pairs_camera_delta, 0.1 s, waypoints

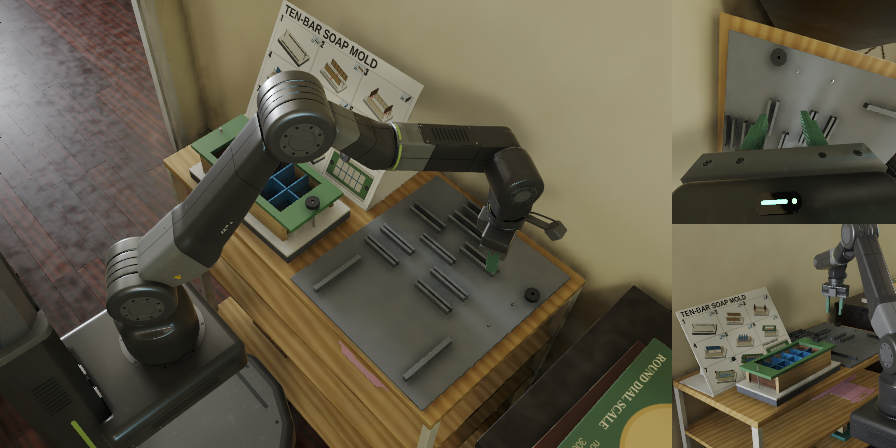R 302 58 1231, 8 57 81, -48 74 -47, 47. Base. Camera 1824, 0 -63 -78

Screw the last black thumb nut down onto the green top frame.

position x=+24 y=+12 z=-1 rotation rx=-1.0 ry=-3.6 rz=-3.2 | base forward=+0 left=+0 turn_left=+0.0
